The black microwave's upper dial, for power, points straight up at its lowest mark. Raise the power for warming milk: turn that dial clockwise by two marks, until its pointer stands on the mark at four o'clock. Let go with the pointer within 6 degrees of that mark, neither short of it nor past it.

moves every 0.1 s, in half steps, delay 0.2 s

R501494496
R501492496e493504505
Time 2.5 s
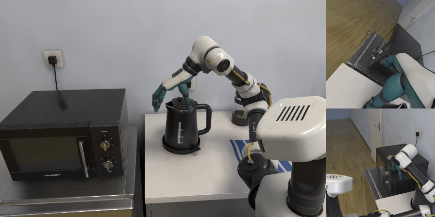C529 R508598435500600500400500494096t515488623i521606624m504606625r487607622l472604602e590601459

R501484496e495496505
R503472496e497484506
R503460496e501470504
R503452496500500502500e503458505
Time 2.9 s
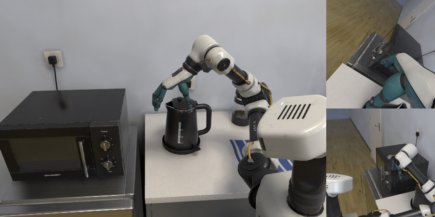C529 R508596435500600500400500494096t515488623i521606624m504606625r487607622l472604602e590599459

R501444496e519434493
R501438496e529418482
R501442496e518430490
R499450496e503454505
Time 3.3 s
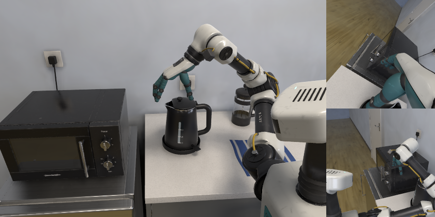C529 R509586435499600500400499494096t515488623i521606624m504606625r487607622l472604602e596584456

R496456497e499460508
R496456497e501458506
R499454496e504454503
R499454496e504454503
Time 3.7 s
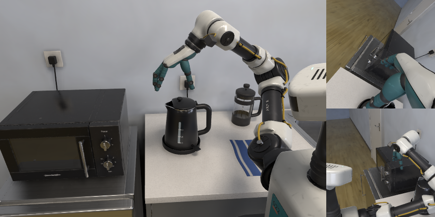C529 R509577435499600500400499494096t515488623i521606624m504606625r487607622l472604602e598573455

R499454496e502454502
R497456495e499458506
R496456497e499460506
R496456497e499460506
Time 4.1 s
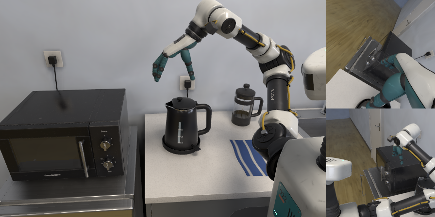C529 R509569435499600500400499494096t515488623i521606624m504606625r487607622l472604602e600562454

R497456495e497462506
R497454495e499456504
R497456495e497460506
R496458497e495464507
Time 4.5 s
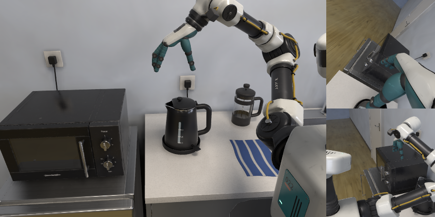C529 R508560435499600500400499494096t515488623i521606624m504606625r487607622l472604602e601552453

R496456497e497462508
R497456495e497462506
R497458495e495464507
R497462495500500498500e492470511
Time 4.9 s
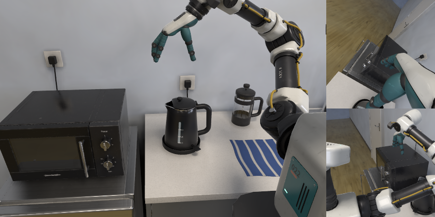C529 R508551435499600500400499494096t515488623i521606624m504606625r487607622l472604602e602542453

R496460497e492468511
R496456497e495464509
R495456495e492468511
R497464495e485486522
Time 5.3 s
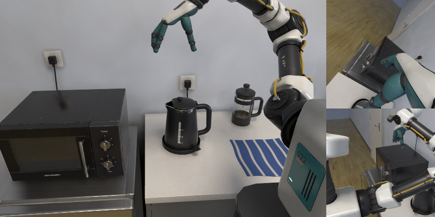C529 R508545435500600500400500494096t515488623i521606624m504606625r487607622l472604602e602534453

R497474495e482498524
R497484495e486506516
hold
R497496495
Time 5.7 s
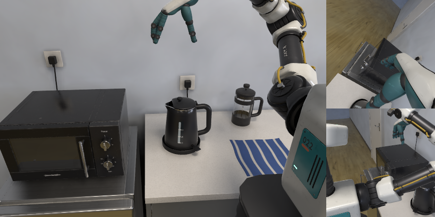C529 R508540435500600499400500494096t515488623i521606624m504606625r487607622l472604602e600530456

hold
hold
hold
hold
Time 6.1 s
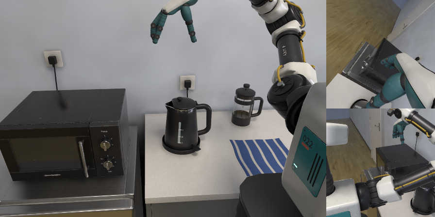C529 R508540435500600500400500494096t515488623i521606624m504606625r487607622l472604602e600530456

Ri499500500m500491500r500498500
Ri497500500m500470494r500475500l501490505
Ri495500500m501447474r501445484l504460505
Ri495500500m502449453r502441459l507438483
Rm502470457r502462446l506448457
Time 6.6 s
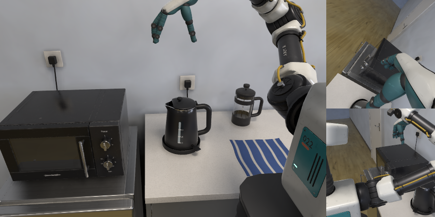C529 R508540435500600500400500494087t515488623i518605624m504574618r488578620l473590608e600530456

Rr501487462l503475456
Rr501498484l500498475
Rr501500496l500501491
Rm500500499l500501497
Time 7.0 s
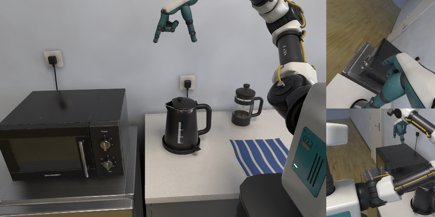C529 R508540435500600500400500494072t515488623i515605624m506544576r489540569l479538566e600530456

R496496497
R490500499502498500500l501500498
R480508501502492500500
R469518504500486500500
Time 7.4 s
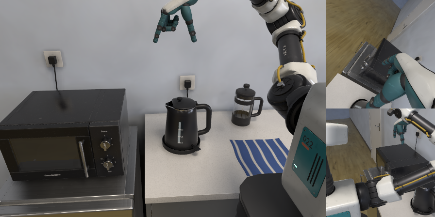C529 R508540435500600500400500494072t515488623i515605624m506544574r490540566l478539561e599530456

R458528508500482498500
R448540511500480498500
R440550509500476500500
R436560507500474502500
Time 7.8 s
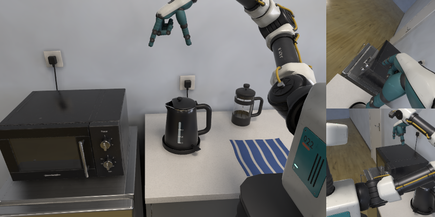C529 R502545437500600500401501484072t515488623i515605624m506544574r491540566l479539559e592536460

R434566507500474502500
R437572503500476500500e433574514
R441572500500476500500e447560506
R448570496500480500500e451564503
